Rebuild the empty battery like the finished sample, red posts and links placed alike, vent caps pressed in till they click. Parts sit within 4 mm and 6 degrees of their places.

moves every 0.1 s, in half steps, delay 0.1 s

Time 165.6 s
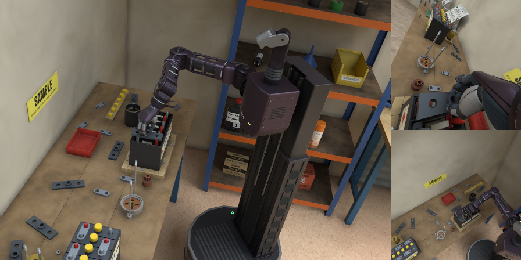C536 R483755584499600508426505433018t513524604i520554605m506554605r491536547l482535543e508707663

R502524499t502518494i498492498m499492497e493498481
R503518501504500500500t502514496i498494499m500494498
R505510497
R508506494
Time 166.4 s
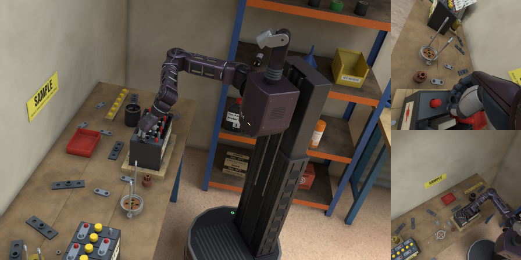C536 R484761583499598518425511435018t513524604i519554605m505555605r491536547l482535543e506706657

R499508507475500503500t502519493i499492497m500492496
R503508507478500504500t502520493m500491496e519528546
R504508505484500503500
hold
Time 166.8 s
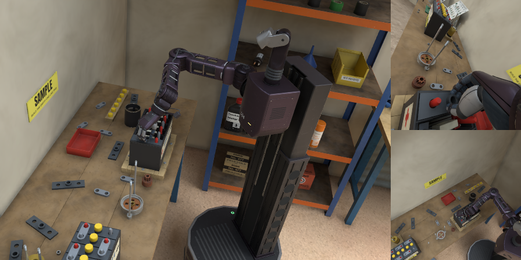C536 R483762584498600504425501434017t513524604i519554605m505554605r491536547l482535543e508710665

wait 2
R502504499t501509497i499495499m500495498
Rt501500500i500500501m500499500
Rt500498500i500502500m500502500
R502504499t500496500i500505500m500504500
R502504499t500496500m500505500
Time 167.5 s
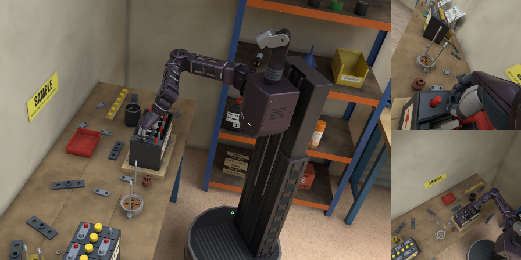C536 R483762584497600500425498434020t513523604i520555606m505556606r491536547l482535543e509711666

Ri500504500
Rt500496501i500503500m500502500
R502496499t500496501
R502484499t500495501i500501500
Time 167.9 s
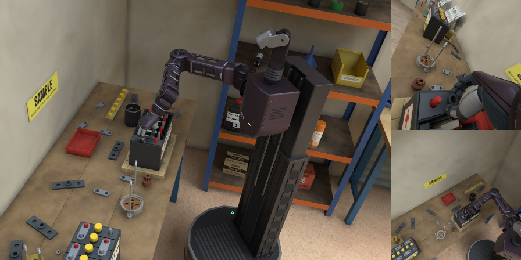C536 R483762584498600500424498434026t513522604i520560605m505561605r491536547l482535543e509711666

R502468499t500496500
R502454499t500499500r500499503l500500502
R494452501500504500500t500498500i500502500m500502500l500499503
R479462503500510500500r500498506l501498505
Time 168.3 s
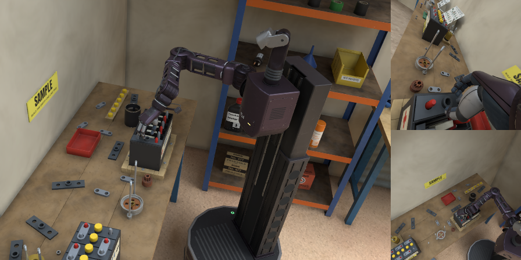C536 R483755584498600500424498435031t513517604i520561605m505561605r491535548l482535543e509709667

R461472507500518500500r500499503l500499503
R445478510500524500500
R438482514500526500500r500500502l500500501
R438486514500526500500
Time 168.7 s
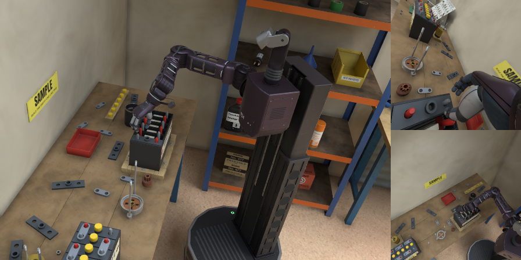C536 R475750586498600501417499445034t513516604i520563605m505563605r491534552l481533547e509706666

R452492511501520502500l501500501
R476496505r500500502l500500501
Rl500500501
R504498498500500500500l500500501
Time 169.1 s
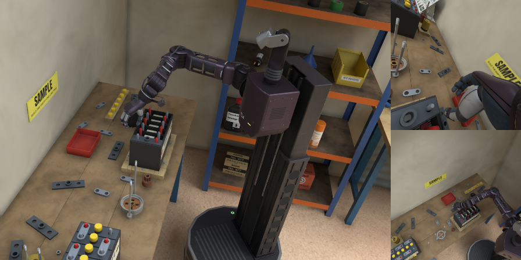C536 R467749588498600501411499454034t513516604i520563605m505563605r491534554l482533548e508706663

R504498498l501500501
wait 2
Rl500500501 B503503500
B508510500
B515517500
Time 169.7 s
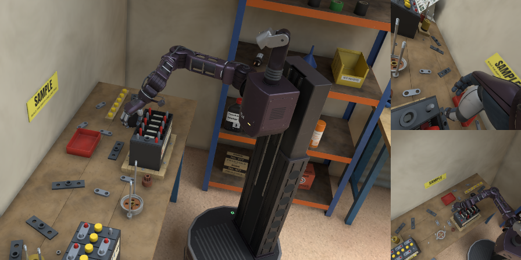C536 R467749587498600501411499454034t513516604i520563605m505563605r491534555l482533550e508706663

B521524500
B527531500
B532537500
B537542500
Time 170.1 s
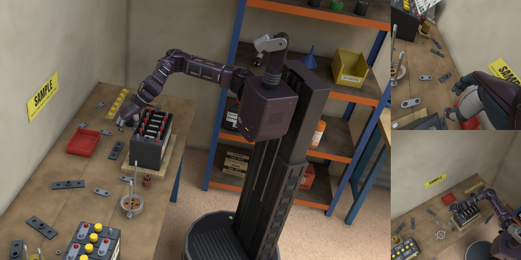C536 R462749574498600501411499454034t513516604i520563605m505563605r491534555l482533550e502706646

B540546500
B544551500
B546554500
B548555500
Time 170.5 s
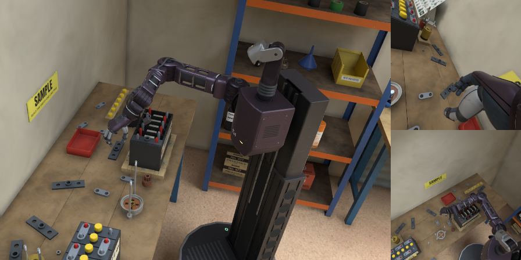C536 R455749553498600501411499454034t513516604i520563605m505563605r491534555l482533550e496706628

B549556500
B549556500
B547556500
B545553500
